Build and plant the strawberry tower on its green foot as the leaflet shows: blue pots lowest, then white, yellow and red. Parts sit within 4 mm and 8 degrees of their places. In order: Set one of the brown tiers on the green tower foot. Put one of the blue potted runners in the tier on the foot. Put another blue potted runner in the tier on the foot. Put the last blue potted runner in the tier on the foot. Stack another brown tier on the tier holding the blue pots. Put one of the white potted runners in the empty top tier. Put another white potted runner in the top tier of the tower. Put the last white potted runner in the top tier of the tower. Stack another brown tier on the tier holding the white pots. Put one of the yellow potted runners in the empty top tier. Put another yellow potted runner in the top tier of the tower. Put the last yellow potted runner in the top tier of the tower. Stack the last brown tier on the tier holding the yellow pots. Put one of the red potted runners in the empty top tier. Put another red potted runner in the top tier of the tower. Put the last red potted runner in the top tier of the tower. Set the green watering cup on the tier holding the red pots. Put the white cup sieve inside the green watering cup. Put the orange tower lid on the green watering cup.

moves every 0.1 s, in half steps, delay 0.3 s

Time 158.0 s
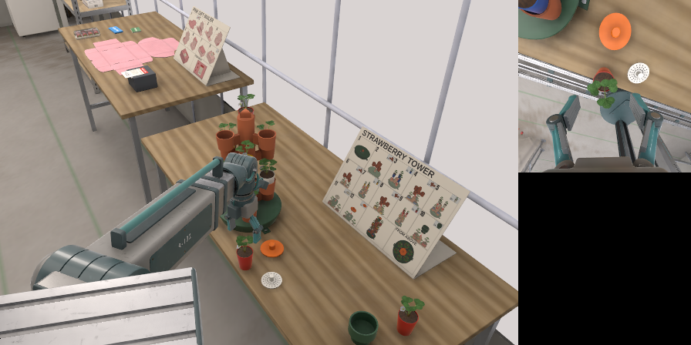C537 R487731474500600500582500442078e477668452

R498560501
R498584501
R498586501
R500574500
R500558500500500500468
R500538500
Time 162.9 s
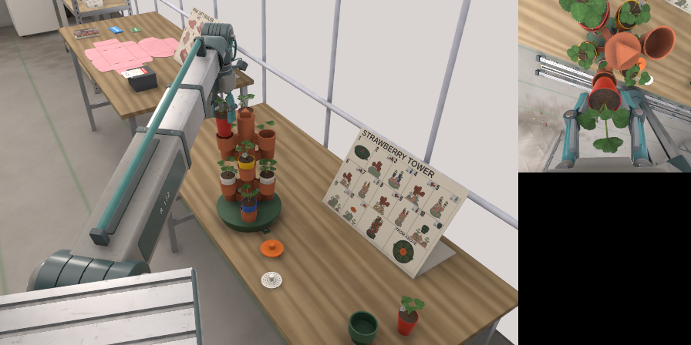C537 R473667527500600500582500442049e468615503

R500522500
R500514500
hold
hold
hold
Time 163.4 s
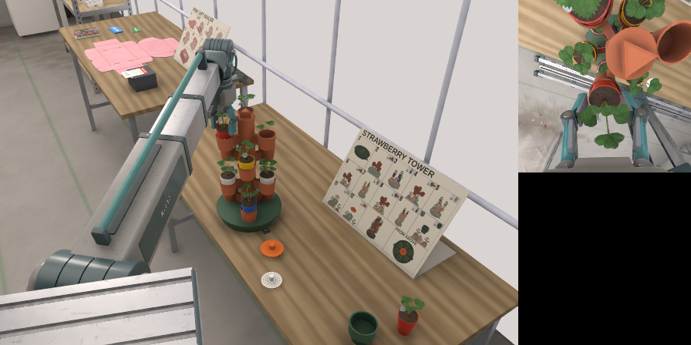C537 R473674527500600500582501442065e468621502

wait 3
R500462500
R502422499
R505382496
R512370489500502500500
R536390466500506500500
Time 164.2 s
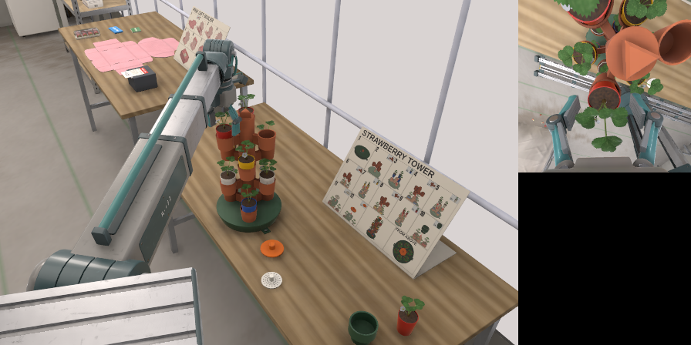C537 R473672527499600500582501442078e468618502

R564426442500508500500
R588474418500510500500
R598512409500510500500
R601544406499510498500
R600558410499510498500
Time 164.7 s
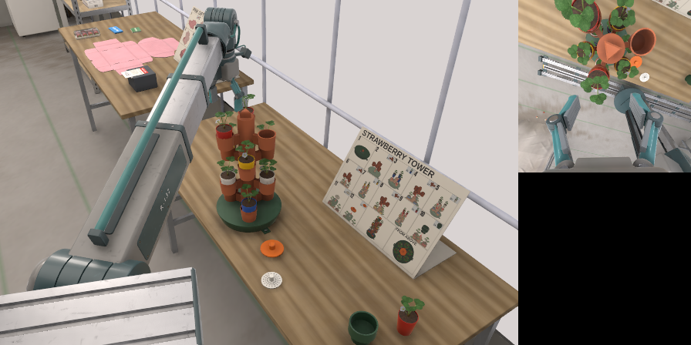C537 R479652521500600501580501440078e475601496

R598568412499510498500
R598570412500510500500
R597572410500510500500
R595572412500510500500
R595572412499510498500
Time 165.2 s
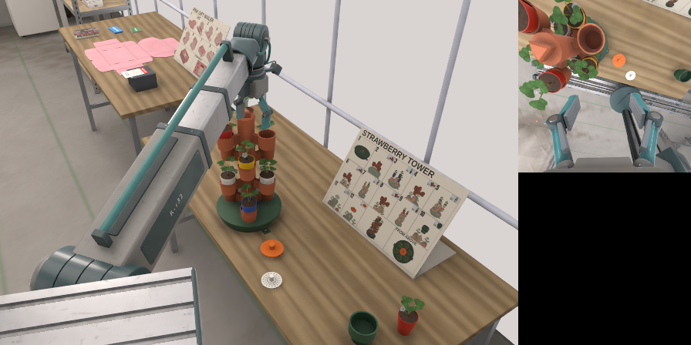C537 R499660503500600501576501435078e491611479

R595572412499510498500
R597572413499510498500
R597572413499510498500
R597572413500508500500
R595572412500508500500
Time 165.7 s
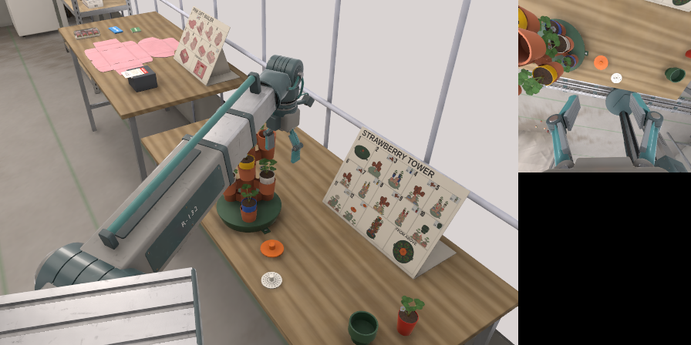C537 R518675486499600500571501430078e507623463

R595572412502510499500
R595572412500510497500
R595574412499510498500
R597572413499510498500
R597572413499510498500
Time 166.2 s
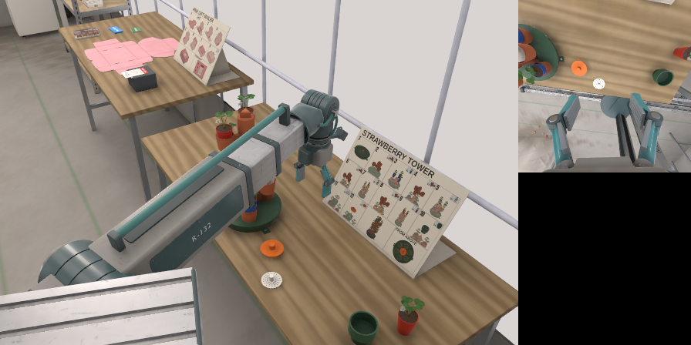C537 R537689469499600501566501425078e523636448

R597572413499510498500
R595572412499510498500
R595574412500510500500
R595572412500510500500
R595572412500510500500
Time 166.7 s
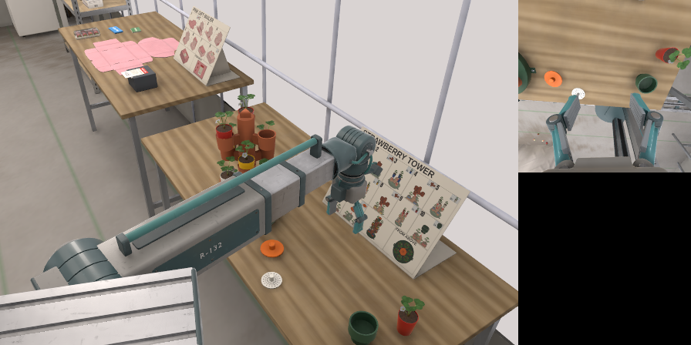C537 R556704451500600501561501421078e539648434

R595572412499510498500
R597572413499510498500
R594570416499508498500
R589566420499508498500
R574558430500506500500
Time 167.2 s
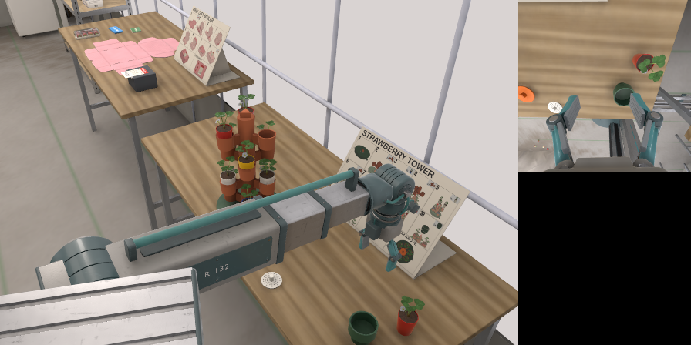C537 R575718434499600501555501417078e556660420

R559546446
R536528466
R518514481499502498500
hold
hold
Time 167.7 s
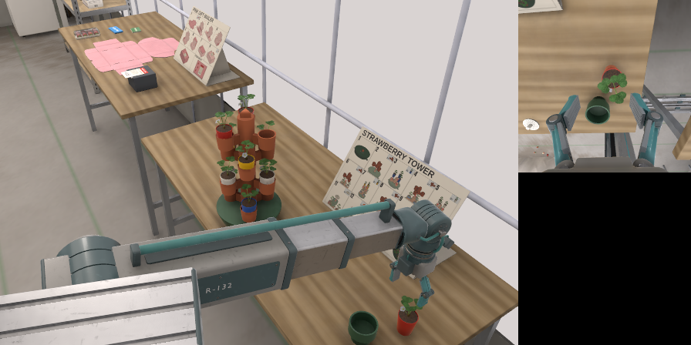C537 R591730420499600501552501414078e569670409

hold
hold
R498526501
R498554501
R498578501
R500586500
